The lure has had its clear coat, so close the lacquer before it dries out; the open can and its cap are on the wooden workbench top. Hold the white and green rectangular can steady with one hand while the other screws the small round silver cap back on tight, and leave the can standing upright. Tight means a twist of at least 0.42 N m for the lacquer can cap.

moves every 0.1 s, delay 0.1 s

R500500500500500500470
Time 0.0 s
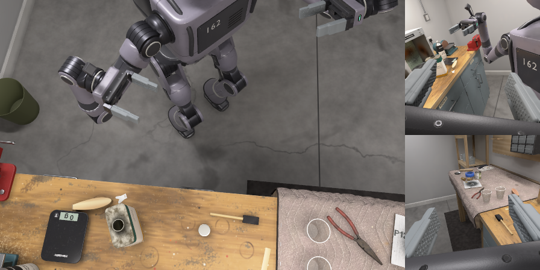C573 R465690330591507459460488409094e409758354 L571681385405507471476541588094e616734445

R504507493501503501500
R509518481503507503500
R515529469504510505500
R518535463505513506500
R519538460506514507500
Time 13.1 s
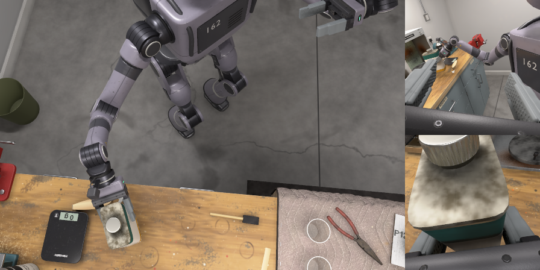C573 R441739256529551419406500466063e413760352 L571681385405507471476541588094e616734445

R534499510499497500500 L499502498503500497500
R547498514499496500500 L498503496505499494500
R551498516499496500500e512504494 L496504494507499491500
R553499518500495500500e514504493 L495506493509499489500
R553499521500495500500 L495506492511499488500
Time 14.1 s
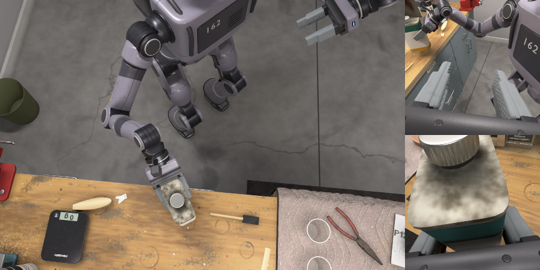C573 R485739273539550423411500455063e424763347 L568686379413542474482523596058e616717441

R546500533500495500500e526506492 L496507493510496487500
R545499534500495499500 L496508493510496487500
R544499535500495499500 L497508493510495487500
R542499537499496500500e525499492 L497508493510494487500e493476496
R541499540499496500500e518490487 L497508493510494487500e494473499
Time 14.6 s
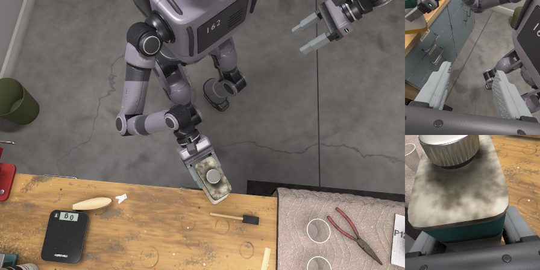C573 R509739290545550427415500447063e437765342 L566690375428566478479509597058e613706436

R540500541499495499500e514483482 L497508493509494487500e494472499
R538501541500495499500e516480481 L497508493509494487500e491474499
R536501542500495500500e523480482 L497508494509493487500e490474498
R535500544500495500500e530480484 L498508494508493487500e489474498
R534500545500496500500e534480487 L498508494508492487500e486476499
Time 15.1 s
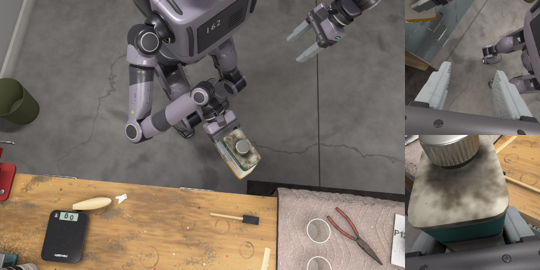C573 R530740312551550430419500441063e447757334 L564695371448584485468498595058e609692435

R532500545500496500500e537477488 L498508494508492488500e486476497
R531500547500496500500e540475491 L497509494507492487500e484477497
R530501547500496500500e544476495 L498510494507491487500e483479497
R529501548500496499500e547477500 L498510494506491487500e482480495
R528500549500496499500e547474504 L498510493506491487500e480481495
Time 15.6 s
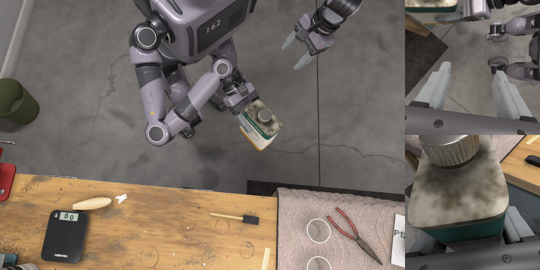C573 R547741336556550434423500436063e468745329 L563700368471595492454494589058e601680434

R527500551500495500500e548470508 L498511494506490487500e479481495
R524500549500496500500e546468511 L498511494505490488500e479483495
R519500540500497500500e538470512 L498511495504490489500e482489495
R515500530500497500500e528474510 L498510495503491491500e484491495
R508500516e514484506 L498508496502493494500e488493497
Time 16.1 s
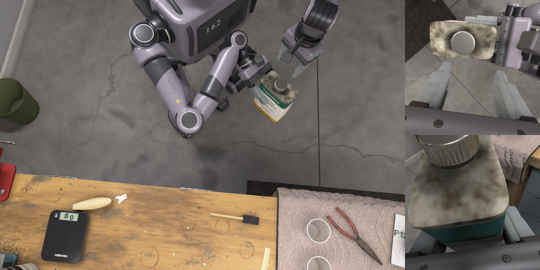C573 R560741360560550437428500431063e492730333 L563705365494600498438497578058e590671431

Re505494502 L498505497501495497500e492494499
hold
hold
R500499501
hold
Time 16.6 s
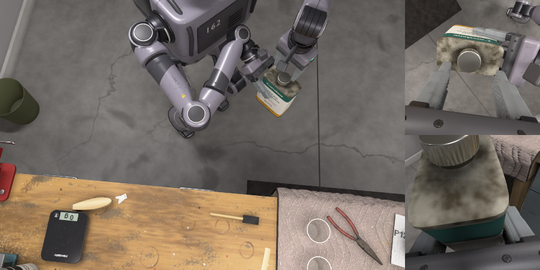C573 R562742364561550439429500430063e496726335 L562708364500600500432500573058e587669430

L500501500
L500503500500496500500
L500506499500490499500
L500510497500485499500
L500512496500482499500
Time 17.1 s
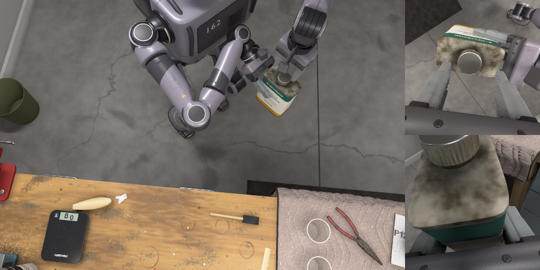C573 R562742365561550439429500429063e496726335 L562709363500600500427500569058e587669430

L500515497500482499500e496497501
L499517498500484499500e485484506
L499517499500487500500e479478509
L500514500500490500500e480481507
L501509500500494500500e489490504
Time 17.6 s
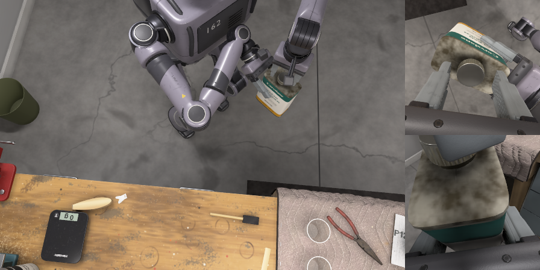C573 R562742364561550439429500429063e496726335 L562717362502600501411501545058e582665431

Le496496502
hold
L499500500500501500462
hold
L500500500500500500500
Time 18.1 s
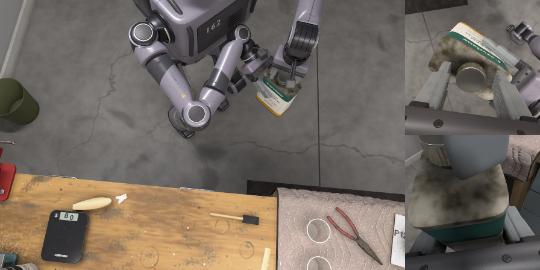C573 R562742365561550439429500429063e496726335 L562719362502600501408501540058e579662432

hold
hold
L499500501
hold
hold
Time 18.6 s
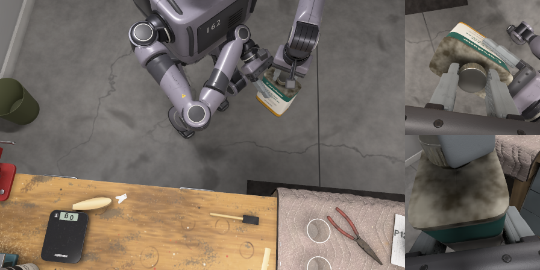C573 R562742365561550439429500429063e496726335 L563719362502600501408501540038e579662432

hold
L500500500500515500500
L500500500501531500500
L500501500501544501500
L500501500501550501500e511509497
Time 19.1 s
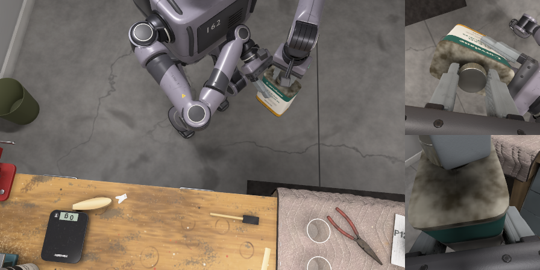C573 R562742365561550439429500430063e496726335 L562719362502600501419501558038e580663432

R500499500499500499500 L500501501501553501500
L500500501501554500500
L501500500502555501500e509511496
L501500500502555501500
L501500500502554500500
